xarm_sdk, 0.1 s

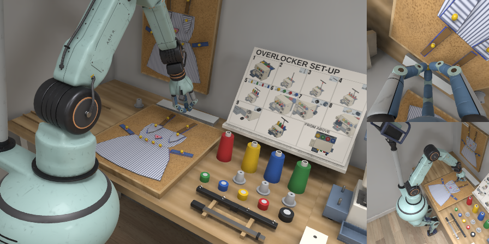R 509 -53 82, 31 -18 -93, -3 98 -19, 5, tips 0 -10 145, 10 6 146, -9 6 146. Base. Camera -525 -574 668, 78 40 -49, 50 -86 9
arm.set_servo_cartesian([509.2, -52.7, 82.1, -168.3, 17.5, -174.8])
arm.set_gripper_position(32)
arm.move_thumb(0.0, -9.9, 145.2)
arm.move_index(9.8, 5.8, 146.0)
arm.move_middle(-9.0, 5.9, 145.8)
base.move(0.0, 0.0, 0.0)

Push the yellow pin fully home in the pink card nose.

arm.set_servo_cartesian([514.5, -53.9, 82.3, -164.4, 16.8, -165.6])
arm.set_gripper_position(0)
arm.move_thumb(0.0, -4.3, 142.1)
arm.move_index(1.7, 1.2, 141.4)
arm.move_middle(-1.1, 2.2, 141.3)
base.move(0.1, 0.0, 0.0)
